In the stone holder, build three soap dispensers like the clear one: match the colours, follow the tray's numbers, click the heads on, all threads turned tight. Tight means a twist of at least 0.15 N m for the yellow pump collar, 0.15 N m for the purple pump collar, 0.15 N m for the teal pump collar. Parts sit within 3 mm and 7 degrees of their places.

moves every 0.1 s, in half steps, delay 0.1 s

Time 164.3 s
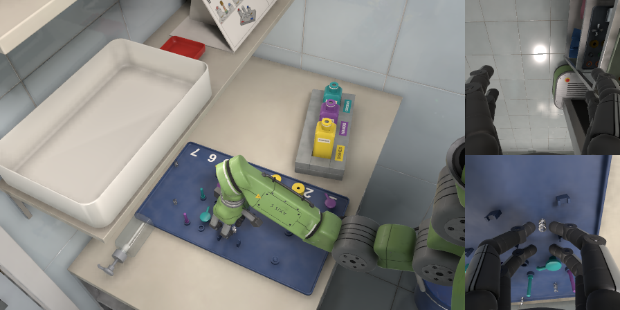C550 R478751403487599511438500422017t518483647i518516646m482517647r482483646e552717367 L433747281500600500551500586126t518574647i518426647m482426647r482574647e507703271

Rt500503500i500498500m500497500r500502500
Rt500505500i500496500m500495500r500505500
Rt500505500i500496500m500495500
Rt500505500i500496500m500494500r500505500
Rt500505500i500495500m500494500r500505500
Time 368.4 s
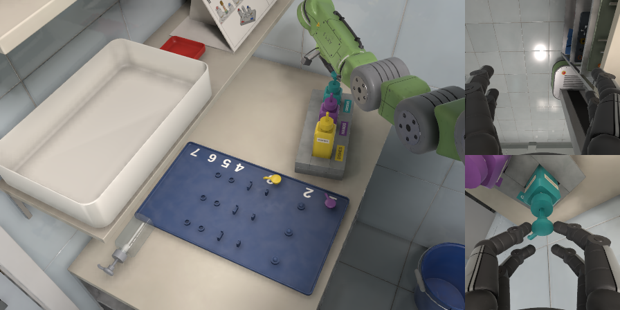C550 R563712508538591518458500591026t518479646i518521646m482518645r482483646e563652424 L433707281500600500551500586126t518574647i518426647m482426647r482574647e507662271

R500496496t500523489i500467483m500475487r500526486
R500494496t500521492i500470487m500486495r500514494
Rt500518494i500474490m500491498r500509497
Rt500516494i500477491m500493498r500507497
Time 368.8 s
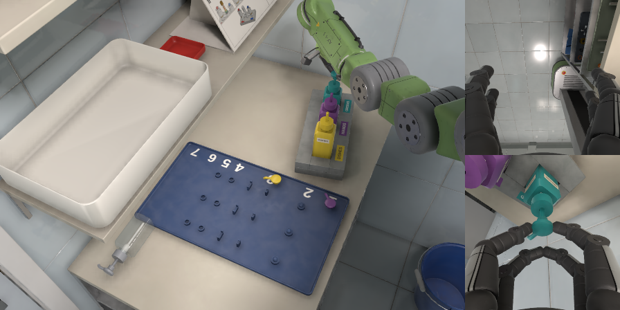C550 R563711508538591518458500591023t518481646i518520646m482506642r482495642e563652424 L433707281500600500551500586126t518574647i518426647m482426647r482574647e507662271

R502496496t500513496i500481494m500497499r500504499
Rt500509497i500485495m500501500r500499500
Rt500507498i500489497m500504502r500496502
Rt500505498i500491497m500506502r500494502
R500498496t500504499i500494499m500507503r500493503
R500500496t500503499i500495499m500507502r500494502
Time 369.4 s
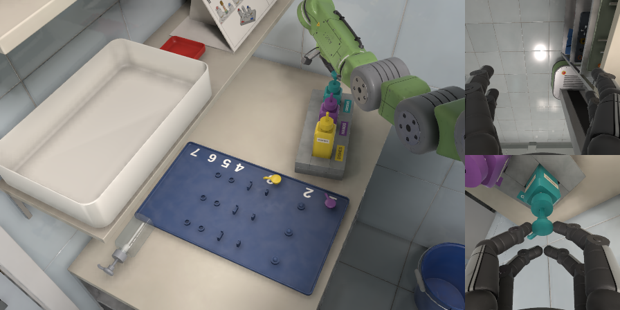C550 R563711508538591518458500591025t518480647i518521647m482510643r482491643e563652424 L433707281500600500551500586126t518574647i518426647m482426647r482574647e507662271

R500500496t500502499i500498499m500501500r500499500
Rt500501500i500499500m500496499r500504499
Rt500499500i500501500m500496499r500503499
Rt500498500i500501500m500499499r500501499
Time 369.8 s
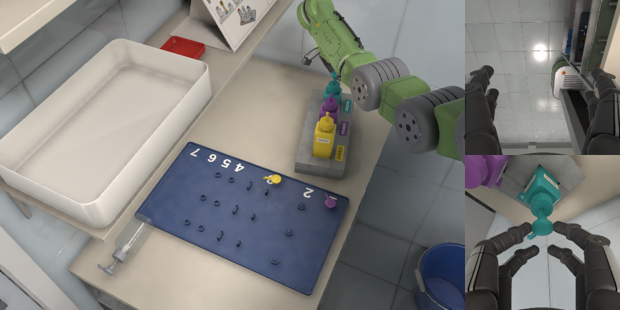C550 R563712508538591518458500591027t518479647i518522647m482514644r482488645e563652424 L433707281500600500551500586126t518574647i518426647m482426647r482574647e507662271

Rt500498500i500502500m500502500r500498500
Rt500497500i500503500m500503500r500497500
Rt500497500i500504500m500509502r500490502
Ri500502500m500510502r500489502
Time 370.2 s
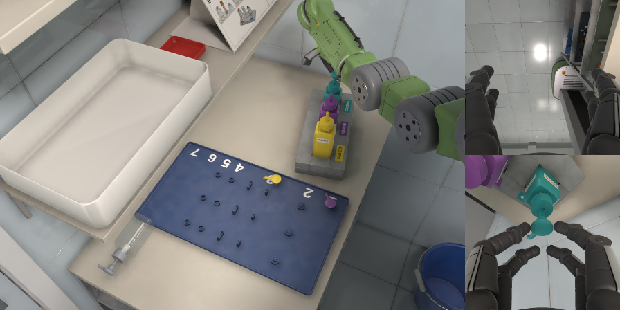C550 R563712508538591518458500591031t518476647i518524647m482513644r482488644e563652424 L433707281500600500551500586126t518574647i518426647m482426647r482574647e507662271

Rm500509502r500490502
Rm500506501r500493501
hold
hold
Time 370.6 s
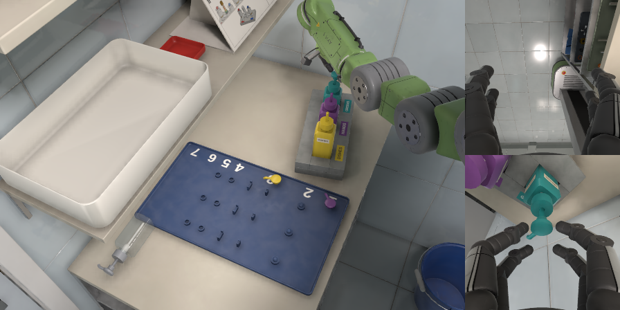C550 R563712508538591518458500591035t518474647i518526647m482523646r482477646e563652424 L433707281500600500551500586126t518574647i518426647m482426647r482574647e507662271

hold
R497486494
R491474491m500501501r500499501
R488466481
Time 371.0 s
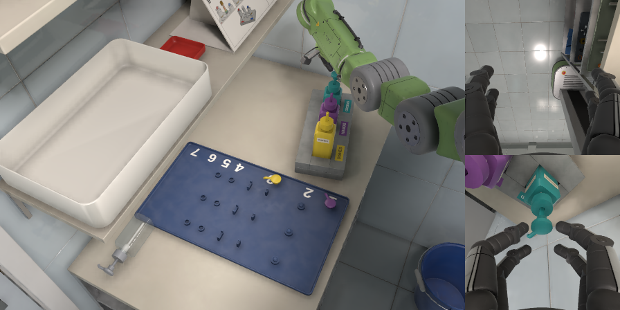C550 R562710508538591518458500591035t518474647i518526647m482525646r482475646e563652423 L433707281500600500551500586126t518574647i518426647m482426647r482574647e507662271

R491462469m500501500r500499500
R499472448500502500500
R507482426502504500500
R515498405
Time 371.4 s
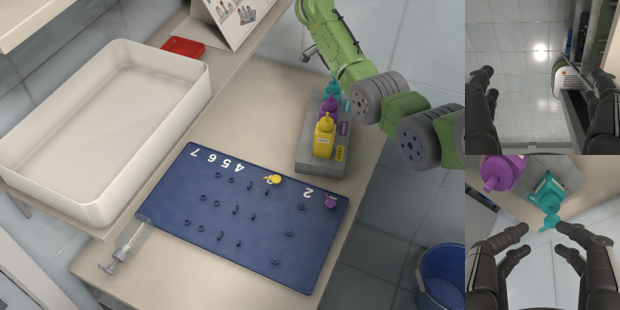C550 R561704498538591518458499591035t518474647i518526647m482526646r482474647e564661415 L433707281500600500550500586126t518574647i518426647m482426647r482574647e507662271

R520506393500504502500
R520516389
R518520391500504500500
R512526393500504500500
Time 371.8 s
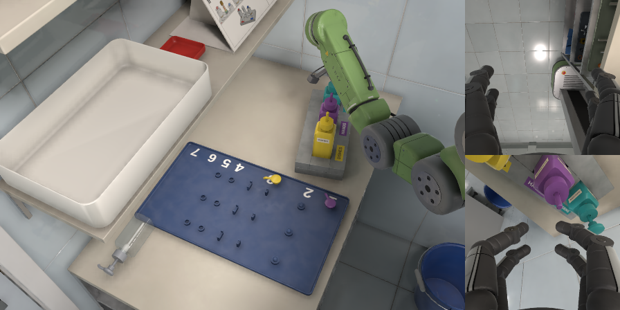C550 R564706478537591519460497591035t518474647i518526647m482526646r482474647e568672401 L433707281500600500550500586126t518574647i518426647m482426647r482574647e507662271

R508532392498504500500
R504536394498504500500
R500538396498504500500
R493544399
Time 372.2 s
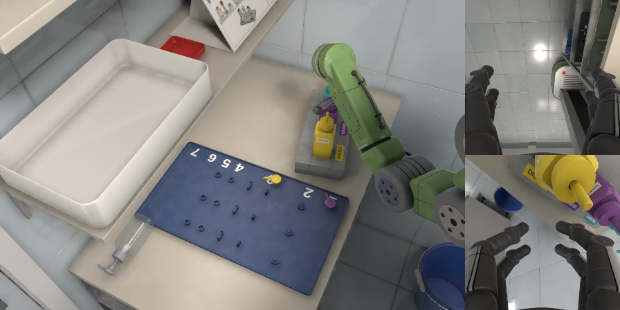C550 R565712456536591519461496592035t518474647i518526647m482526646r482474647e573681381 L433707281500600500550500586126t518574647i518426647m482426647r482574647e507662271

R485552402498504500500
R472560411496504498500e520512438 Le498502500
R461566420
R454568428496502498500
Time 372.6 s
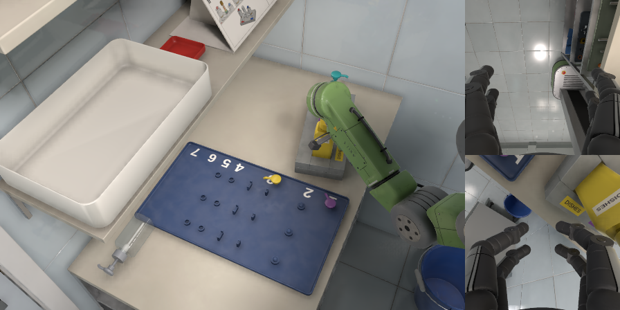C550 R561724436538591517463498593035t518474647i518526647m482526646r482474647e579686365 L433707281500600500550500586126t518574647i518426647m482426647r482574647e507662271

R454570432
R456564438498502500500
R461558444498502500500
R472540459498502500500
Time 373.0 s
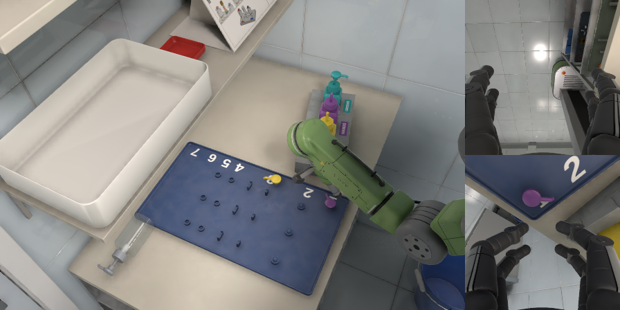C550 R551738422540590516465499594035t518474647i518526647m482526646r482474647e581690359 L433707281500600500551500586126t518574647i518426647m482426647r482574647e507662271

R484524474
R493510489
R500504496
hold
